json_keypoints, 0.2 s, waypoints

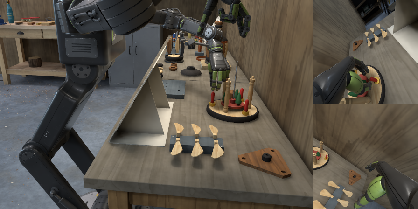R 449 -204 375, 0 0 -100, 100 0 0, 96, tips 15 -12 123, 24 105 125, 6 106 125, -10 40 67, -22 38 61. L 473 132 115, 0 1 -100, -23 97 1, 27, tips 15 -26 125, 24 -67 125, 7 -68 126, -10 -40 66, -22 -39 59. Base. Camera 362 -1007 464, -11 93 -36, 99 12 1
{"right": {"points": [448.8, -203.9, 494.8, 390.6, -203.7, 374.8, 506.6, -204.0, 374.7], "thumb": [15.1, -12.1, 123.1], "index": [23.9, 104.9, 124.5], "middle": [6.1, 106.0, 125.3], "ring": [-10.0, 39.7, 66.9], "little": [-21.6, 38.2, 60.8]}, "left": {"points": [472.6, 130.8, 235.4, 467.7, 154.9, 115.6, 478.3, 109.3, 115.1], "thumb": [14.7, -25.8, 124.6], "index": [23.9, -67.4, 125.4], "middle": [6.7, -67.8, 125.6], "ring": [-10.1, -40.1, 66.3], "little": [-21.6, -38.5, 59.1]}, "base": [0.0, 0.0, 0.000]}

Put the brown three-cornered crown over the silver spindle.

{"right": {"points": [464.5, -208.8, 486.3, 415.6, -207.3, 366.5, 512.6, -210.3, 366.2], "thumb": [15.1, 1.3, 124.3], "index": [23.9, 90.4, 125.4], "middle": [6.1, 93.1, 125.4], "ring": [-10.3, 39.8, 67.0], "little": [-21.0, 38.8, 60.2]}, "left": {"points": [472.4, 134.2, 253.6, 467.5, 158.4, 133.8, 478.2, 112.5, 133.4], "thumb": [14.8, -25.5, 124.6], "index": [23.9, -68.0, 125.4], "middle": [6.7, -68.3, 125.6], "ring": [-10.1, -40.1, 66.5], "little": [-21.2, -38.6, 58.4]}, "base": [0.0, 0.1, 0.000]}
